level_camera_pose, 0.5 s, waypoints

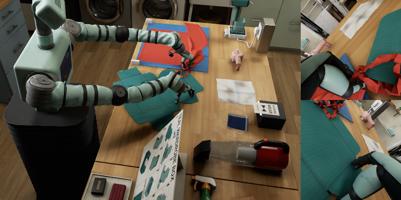R 195 1053 1183, 2 100 2, 80 -3 60, 81, tips 13 -11 103, 18 89 104, 4 88 105. L 239 1046 1449, 4 100 -1, -99 4 16, 0, tips 23 -24 103, 17 -36 103, 5 -30 101. Base. Camera 1966, 1 67 74, 100 -2 0
R549763546502600502580497560081t500500500i500500500m500500500 L560761612504600499401504516000t500500500i500500500m500500500 B500500500

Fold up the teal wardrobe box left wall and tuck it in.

R548765545500600501580499560081t499502501m498504500 L560761615507600502401507515000t493475490i497516490m500502498
